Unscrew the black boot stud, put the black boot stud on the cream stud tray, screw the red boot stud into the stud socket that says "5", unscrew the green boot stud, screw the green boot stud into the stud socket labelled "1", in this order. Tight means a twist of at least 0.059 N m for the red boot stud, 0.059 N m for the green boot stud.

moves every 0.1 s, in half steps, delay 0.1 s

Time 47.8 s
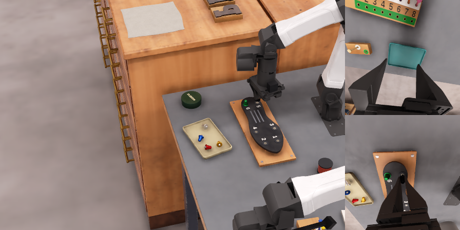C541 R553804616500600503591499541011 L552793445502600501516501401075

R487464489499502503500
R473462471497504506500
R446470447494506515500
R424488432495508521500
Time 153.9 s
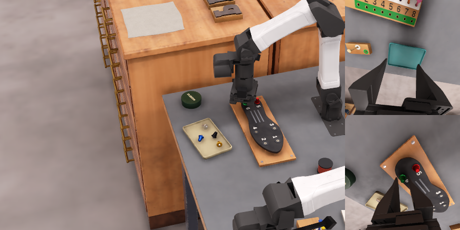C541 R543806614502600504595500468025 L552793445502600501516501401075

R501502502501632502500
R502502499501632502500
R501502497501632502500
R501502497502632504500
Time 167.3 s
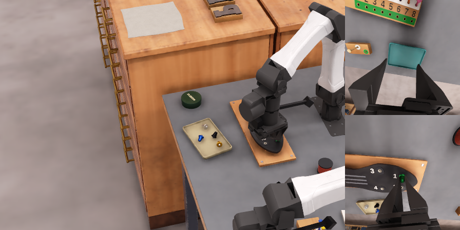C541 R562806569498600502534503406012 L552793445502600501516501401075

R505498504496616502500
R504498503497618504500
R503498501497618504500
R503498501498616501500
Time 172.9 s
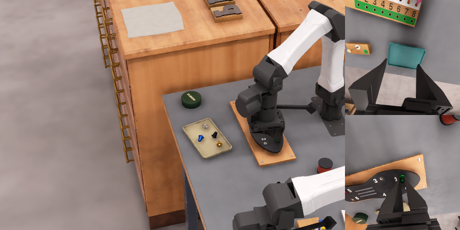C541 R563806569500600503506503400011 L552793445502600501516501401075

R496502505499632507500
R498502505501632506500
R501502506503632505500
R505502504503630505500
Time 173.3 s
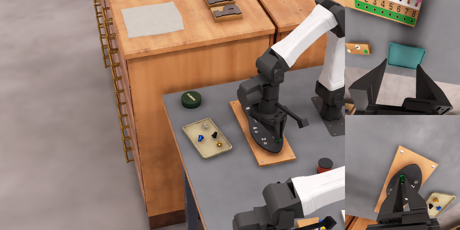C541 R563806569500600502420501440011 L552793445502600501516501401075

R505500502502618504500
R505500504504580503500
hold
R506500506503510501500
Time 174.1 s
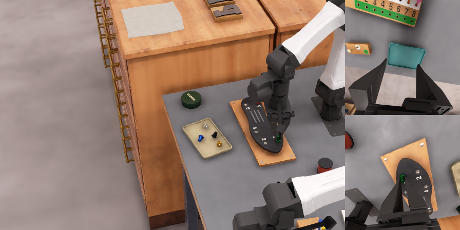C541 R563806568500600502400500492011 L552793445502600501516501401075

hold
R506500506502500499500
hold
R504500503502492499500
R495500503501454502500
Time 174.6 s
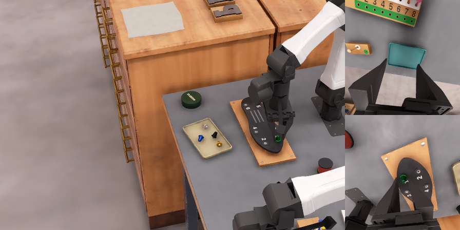C541 R564807569500600503400500491025 L552793445502600501516501401075

R487500505501412502500
R486500499502380499500
R490498494502370499500
R491500496502368499500
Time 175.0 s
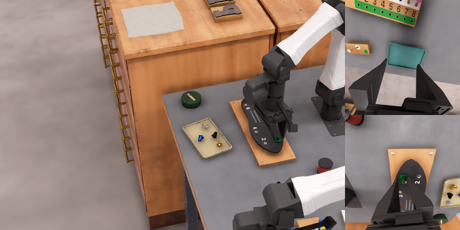C541 R564807569499600503415501447025 L552793445502600501516501401075

R493500495502366499500
R494500497503366496500
R495500498503368496500
R494498501503368496500
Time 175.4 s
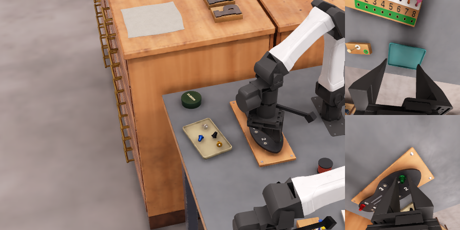C541 R563807569499600503497503400025 L552793445502600501516501401075

R496498500503368496500
R496498500504368498500
R498498501504366498500
R498498501504368498500
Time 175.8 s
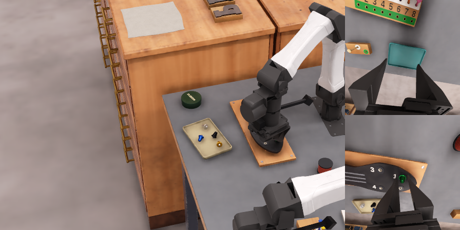C541 R563806569498600503574503433025 L552793445502600501516501401075

R501500502504368498500
R500498500502368499500
R497496499502368499500
R500496500504368498500
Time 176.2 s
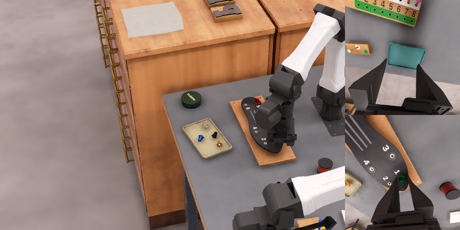C541 R563807569498600503599501513025 L552793445502600501516501401075

R504498503505370497500
R504500507504372495500
R501500511504382495475
R502498508503420496500
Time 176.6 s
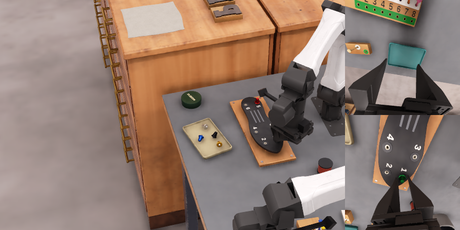C541 R563806569498600503563498577025 L552793445502600501516501401075

hold
hold
R500498509501506502500
R496496502499544503500
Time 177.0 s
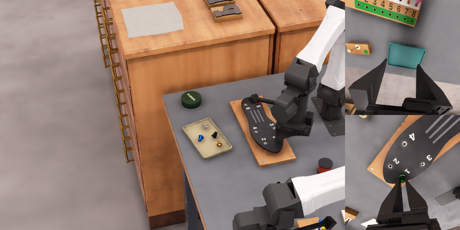C541 R562806568499600503533498594012 L552793445502600501516501401075

R493494495497590506500
R489496497498620505500
R487496500498632505500
R488498500498634505500
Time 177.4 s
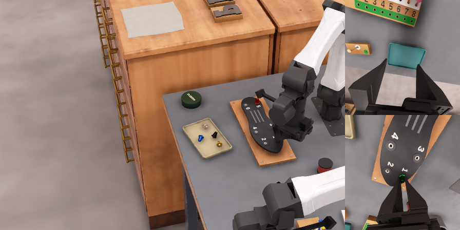C541 R562806568499600503579499561012 L552793445502600501516501401075

R489498501498634508500
R491498500499632507500
R492498502499632507500
R493498504501632506500
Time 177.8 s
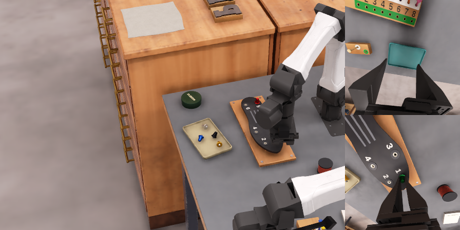C541 R562806569499600503599501489012 L552793445502600501516501401075

R493498504499630507500
R496498505499632507500
R497498506499630507500
R497500506499632507500
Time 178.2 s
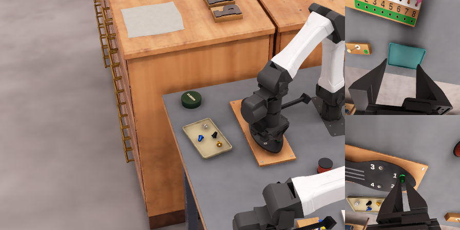C541 R563807569499600503547503412012 L552793445502600501516501401075

R497500506498632508500
R497500506498634508500
R497500506499632507500
R499500507503632505500
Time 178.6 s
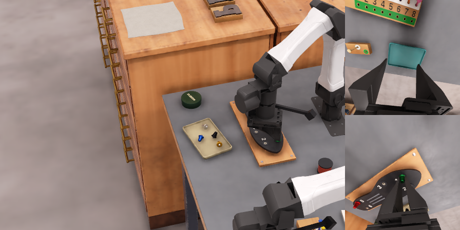C541 R563807569499600502474502403012 L552793445502600501516501401075

R502500508503632505500
R506500506503628505500
R508502502503620505500
R505502504502580504500
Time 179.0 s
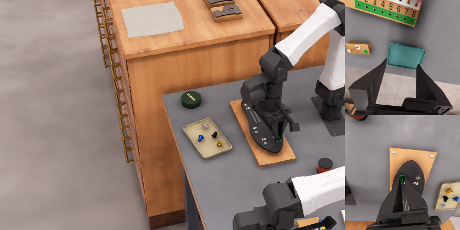C541 R563807569500600503406501467012 L552793445502600501516501401075

R506502506503536501500
hold
R507502508504502500500
hold
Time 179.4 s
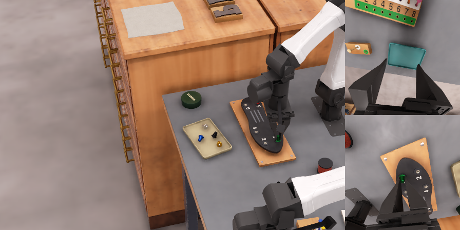C541 R563807569499600503400500491012 L552793445502600501516501401075

R506502506503502501513
hold
hold
hold
R503500505503494501500
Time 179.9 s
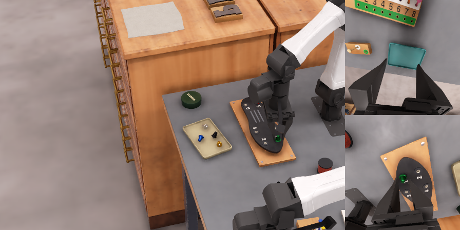C541 R564807569499600503400500491025 L552793445502600501516501401075

R495500503503456501500
R487498500502410499500
R485498497502380499500
R488498495502370499500
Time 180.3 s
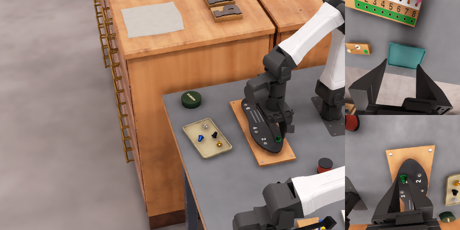C541 R563807569499600503415501447025 L552793445502600501516501401075

R494502497502368499500
R494502497502366499500
R495502498503366496500
R495500498503370496500
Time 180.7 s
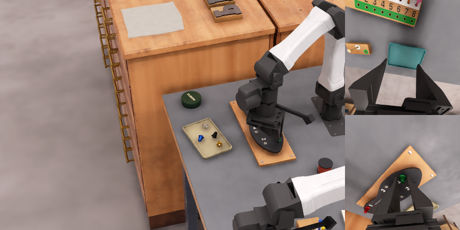C541 R563807569499600503476502403025 L552793445502600501516501401075

R496498497503370496500
R496496497503368496500
R497496499504366498500
R499498503504368498500
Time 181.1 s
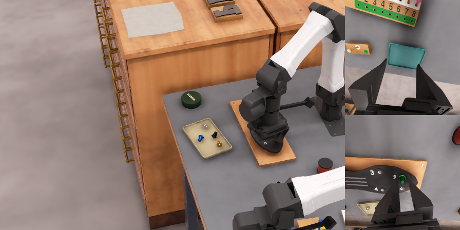C541 R563807569499600503558503419025 L552793445502600501516501401075

R500498500504370498500
R500500500504368498500
R500498500502368499500
R498496501502368499500
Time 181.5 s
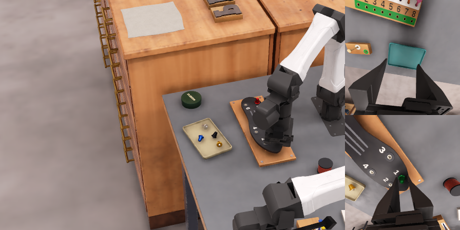C541 R563807569498600503600502502025 L552793445502600501516501401075

R501496502504368498500
R503496501504368495500
R504498507504368495500
R501498511504380495475
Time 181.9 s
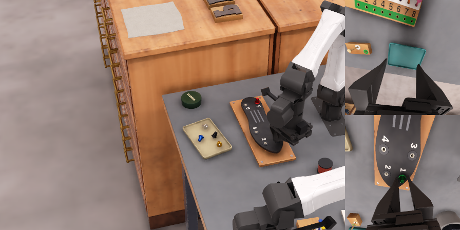C541 R563806569499600503572499569025 L552793445502600501516501401075

R503500510504418498500
R504500511504464498500
hold
R503500510502506499500
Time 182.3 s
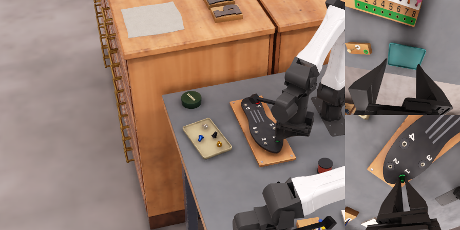C541 R562806568498600503533498594011 L552793445502600501516501401075

R499498503499544503500
R494496497497590504500
R490496499497622504500
R488498502497634504500
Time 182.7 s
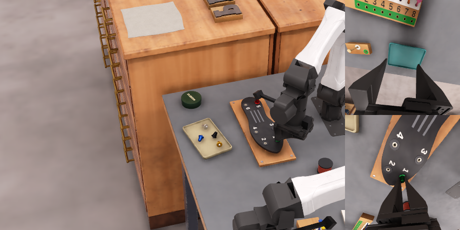C541 R562806568498600502564500577011 L552793445502600501516501401075

R489498501498634505500
R490498503498634505500
R493500504498634505500
R493500504500632504500
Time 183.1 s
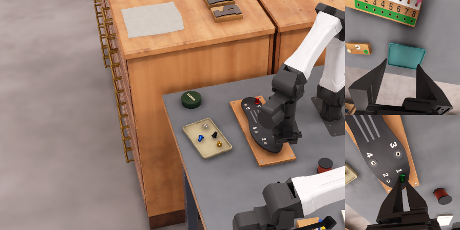C541 R562806569499600502599501489011 L552793445502600501516501401075

R493502504500632504500
R494502506500632504500
R497502506501632506500
R499502507501630506500
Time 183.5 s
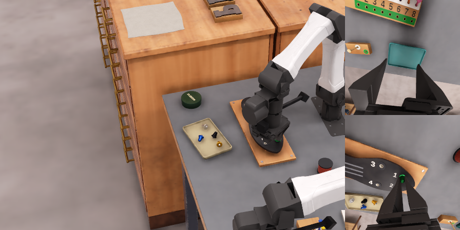C541 R563807569499600503556503417011 L552793445502600501516501401075

R498502505499632507500
R498502505499632507500
R498502505499634507500
R498502505499630507500
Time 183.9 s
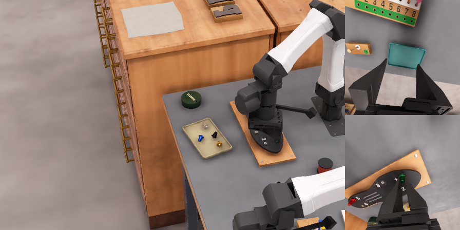C541 R563807569499600503484503401011 L552793445502600501516501401075

R502502508501632506500
R505502509502632504500
R506500506502630504500
R506500503502620504500
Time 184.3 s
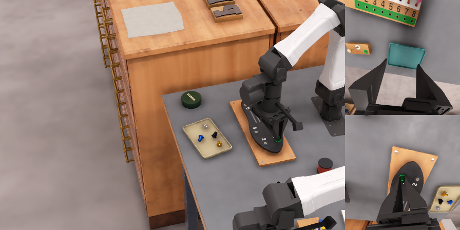C541 R563807569499600503410501457011 L552793445502600501516501401075

R506500506504580503500
R504500507503538501500
hold
hold
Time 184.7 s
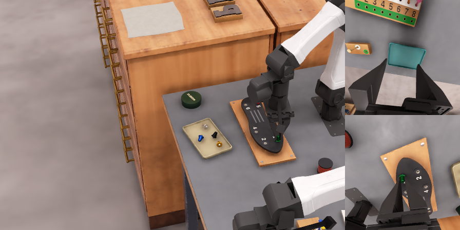C541 R563807569500600502400500491011 L552793445502600501516501401075

R507500508504502500513
hold
hold
hold
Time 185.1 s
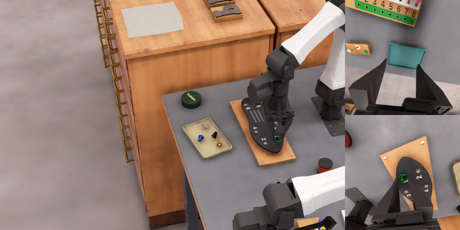C541 R563807569500600504400500491024 L552793445502600501516501401075

R502500504501494502500
R495500503501456502500
R485500501500410500500
R485500497502380499500
R487502493502370499500
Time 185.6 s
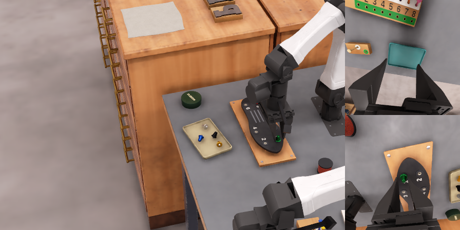C541 R563807569500600503406501465024 L552793445502600501516501401075

R494502494502368499500
R495502496501368497500
R496500497503366496500
R496498497503370496500
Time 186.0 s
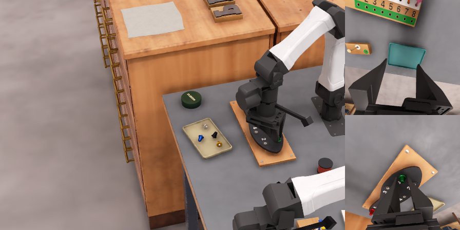C541 R563807569499600503476503403024 L552793445502600501516501401075

R498496496503368496500
R497496499503370496500
R498498501503370496500
R499498503504368498500
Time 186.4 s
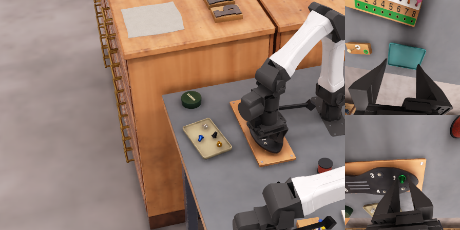C541 R563807569499600503549503413024 L552793445502600501516501401075

R500498500504368498500
R502500499504368498500
R502498499502368499500
R499496498502368499500
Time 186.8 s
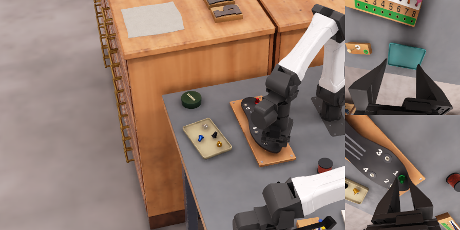C541 R563807568498600503598502480024 L552793445502600501516501401075

R501496502504370498500
R504498503504368495500
R504500507504370495500
R500500509504380495475
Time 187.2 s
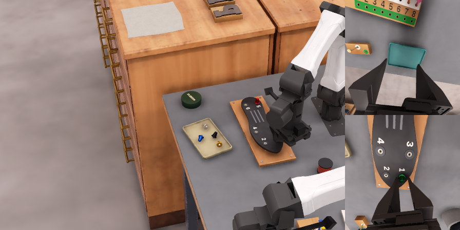C541 R563807568498600503572499570024 L552793445502600501516501401075

R502500508503418496500
R502500508502464499500
hold
R503500510502506499500
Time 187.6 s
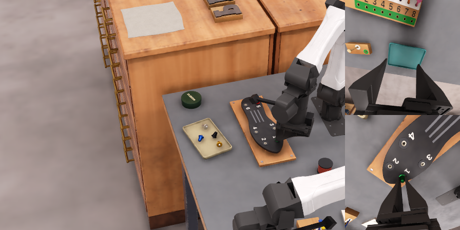C541 R563807568498600503533498594012 L552793445502600501516501401075

R498498501501544502500
R492496493497590504500
R489496497497622504500
R487496500498630505500
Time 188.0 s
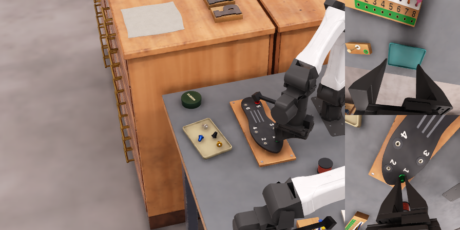C541 R563807568498600502557499582012 L552793445502600501516501401075

R488496502497632506500
R490498503497634506500
R493498504499634507500
R494498506501634506500
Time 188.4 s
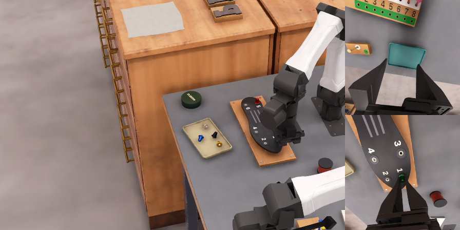C541 R562807569499600502599501512012 L552793445502600501516501401075

R494498506500632504500
R496498505500634504500
R498498508500632504500
R500498509501632506500
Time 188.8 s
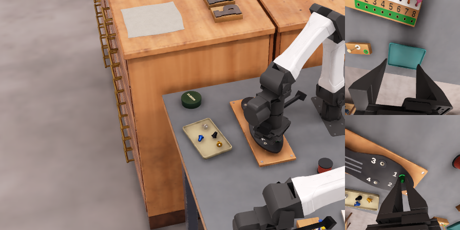C541 R563807569499600502573502431012 L552793445502600501516501401075

R500500509501632506500
R499500507499634507500
R499500507498634505500
R498500505500630504500
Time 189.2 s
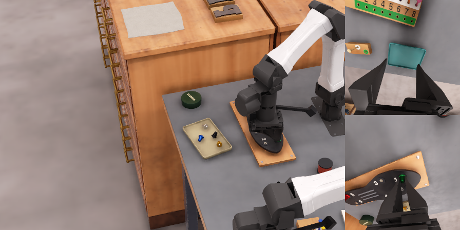C541 R563807569499600502483502401012 L552793445502600501516501401075

R501500506502630504500
R504500507502632504500
R506500503503632505500
R507500501503622505500
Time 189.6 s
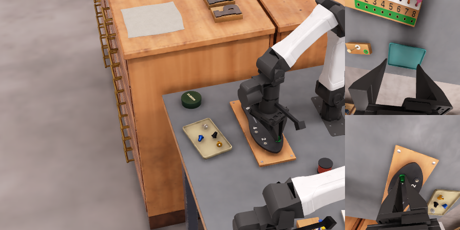C541 R563807569500600503421502439012 L552793445502600501516501401075

R506500503502582504500
hold
R505500504503508501500
hold
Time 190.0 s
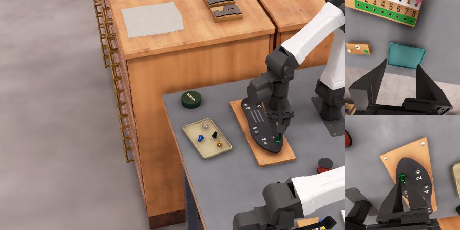C541 R563807569500600503400500491012 L552793445502600501516501401075

hold
R506500503502500499513
hold
R505500504
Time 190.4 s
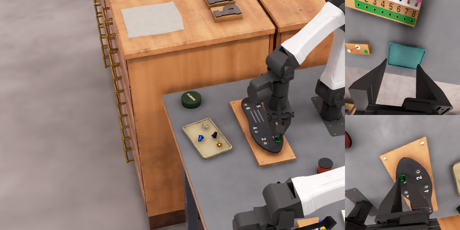C541 R563807569500600503400500491025 L552793445502600501516501401075

hold
R504500503503492501500
R496500502500456500500
R490498499498412501500
R486498492497380499500
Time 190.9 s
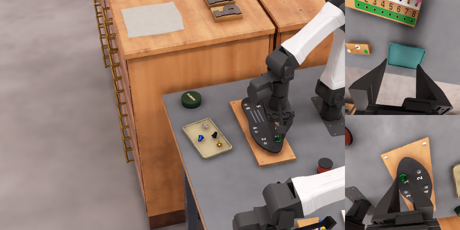C541 R564807569500600503403501474025 L552793445502600501516501401075

R489498488499368498500
R493500490500366500500
R495502491500366500500
R497502495501368497500
